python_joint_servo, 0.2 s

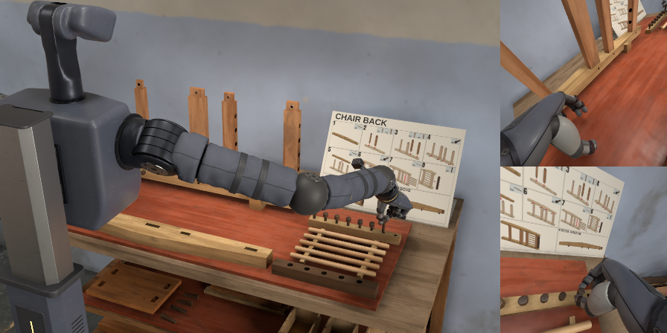R joints 41 66 -48 56 82 -38 16, 582 -618 81, 12 22 -97, 87 -50 0, 3, tips 15 33 124, 16 58 125, 7 44 65, -10 41 57, -21 40 52. L joints 76 63 -105 112 61 -29 41, 485 192 91, -11 -23 -97, -91 42 0, 55, tips 15 -12 125, 23 -81 126, 6 -82 126, -10 -41 66, -21 -39 60. Torso joints 685. Base. Camera -985 -917 1000, 82 38 -43, 41 -91 -1
right.servo_j([0.710, 1.152, -0.830, 0.972, 1.434, -0.655, 0.280])
right.gripper.move(0.003)
right.move_thumb(0.015, 0.033, 0.124)
right.move_index(0.016, 0.058, 0.125)
right.move_middle(0.007, 0.044, 0.065)
right.move_ring(-0.010, 0.041, 0.057)
right.move_little(-0.021, 0.040, 0.052)
left.servo_j([1.334, 1.098, -1.838, 1.947, 1.073, -0.500, 0.719])
left.gripper.move(0.055)
left.move_thumb(0.015, -0.012, 0.125)
left.move_index(0.023, -0.081, 0.126)
left.move_middle(0.006, -0.082, 0.126)
left.move_ring(-0.010, -0.041, 0.066)
left.move_little(-0.021, -0.039, 0.060)
torso.move(0.685)
base.move(0.000, 0.000, 0.000)

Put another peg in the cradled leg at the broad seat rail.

right.servo_j([0.678, 1.245, -0.819, 1.091, 1.438, -0.673, 0.347])
right.gripper.move(0.000)
right.move_thumb(0.016, 0.043, 0.121)
right.move_index(0.018, 0.048, 0.121)
right.move_middle(0.007, 0.045, 0.063)
right.move_little(-0.021, 0.041, 0.051)
left.servo_j([1.334, 1.099, -1.838, 1.949, 1.070, -0.501, 0.721])
left.gripper.move(0.054)
left.move_middle(0.006, -0.081, 0.126)
